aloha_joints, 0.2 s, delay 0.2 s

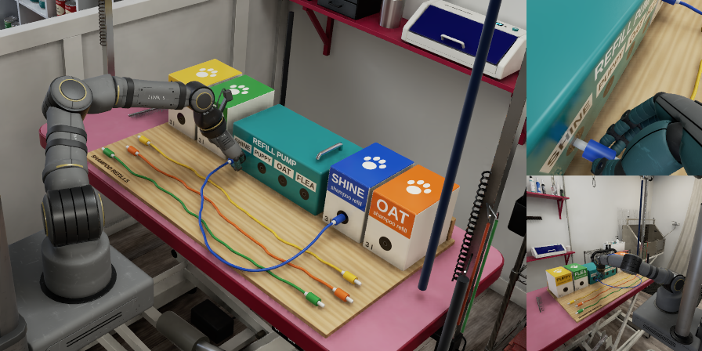R joints -65 63 -75 91 51 52 91, 584 98 899, 46 35 -82, -2 -92 -40, 12, tips 13 26 104, 18 50 105, 4 52 105. Torso joints 512. Base. Camera -536 -992 1889, 63 55 -55, 69 -72 7
[-1.136, 1.091, -1.312, 1.580, 0.893, 0.908, 1.596, 0.15, 0.013, 0.026, 0.104, 0.018, 0.050, 0.105, 0.004, 0.052, 0.105, 0.512, 0.000, 0.000, 0.000]

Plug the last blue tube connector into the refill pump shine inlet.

[-1.103, 1.109, -1.305, 1.530, 0.891, 0.922, 1.617, 0.00, 0.014, 0.041, 0.099, 0.018, 0.040, 0.101, 0.004, 0.045, 0.102, 0.512, 0.000, 0.000, 0.000]
